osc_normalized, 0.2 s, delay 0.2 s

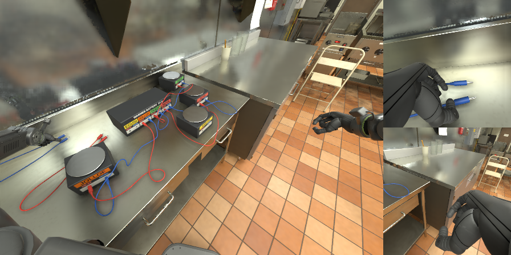R 560 -358 209, 20 51 -84, 94 -34 2, 10, tips 14 24 91, 14 56 92, 5 37 62, -8 34 55, -18 33 50. L 455 760 28, 45 -9 -89, -10 -99 5, 9, tips 14 -24 90, 15 -55 92, 6 -37 62, -8 -34 55, -18 -33 50. Base. Head 10 45. Camera 133 15 564, 70 12 -71, 17 -98 0

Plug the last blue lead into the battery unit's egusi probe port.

[0.000, 0.000, 0.000, 0.000, 0.000, 0.000, 0.75, 0.000, 0.000, 0.000, 0.000, 0.000, 0.000, 0.000, 0.000, 0.000, 0.000, 0.000, 0.000, 0.000, 0.000, 0.000, 0.000, 0.000, 0.000, 0.000, 0.000, 0.000, 0.76, 0.000, 0.000, 0.000, 0.000, 0.000, 0.000, 0.000, 0.000, 0.000, 0.000, 0.000, 0.000, 0.000, 0.000, 0.000, 0.000, 0.000, 0.000, 0.000, 0.000]
